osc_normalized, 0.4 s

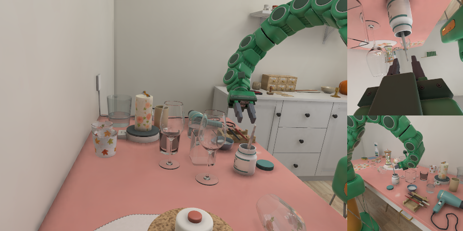R 414 -240 183, 11 88 -47, -99 12 0, 35. Camera 786 524 413, -15 -95 -28, -99 13 7

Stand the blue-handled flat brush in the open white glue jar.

[-0.011, -0.078, 0.210, -0.075, 0.012, 0.005, 0.26]
